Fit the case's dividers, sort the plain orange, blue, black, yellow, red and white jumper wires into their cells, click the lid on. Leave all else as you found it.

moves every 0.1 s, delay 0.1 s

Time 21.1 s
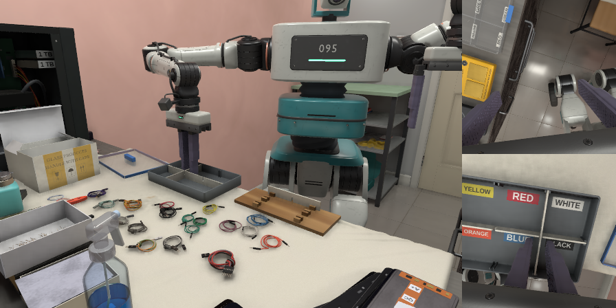C518 R472581453500600500423500564021e439505520 L623542421500600500403500524128e689461453

R500487500
R507481496500497500500
R518479488500491500500
R525483483500486500500e500498469
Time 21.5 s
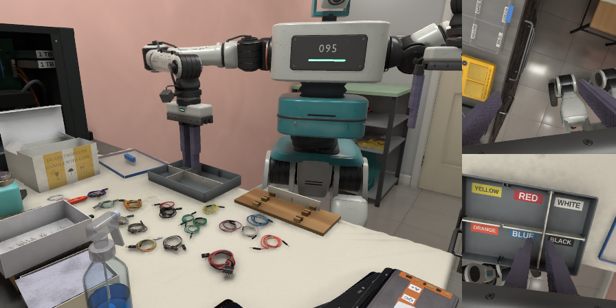C518 R475574451500600499419500559021e438504517 L622542422500600500403500524128e689461453

R526492483500483500500
R524498485500482500500
R523500485500482500500
R523500484500482500500
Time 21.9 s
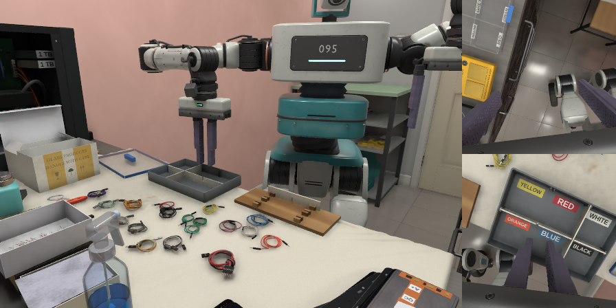C518 R486572444500600500407500536021e440505503 L622542421500600500403500525128e689461453

R524501485500482500500
R524501485500482500500
R523500485500482500500
R523499485500482499500
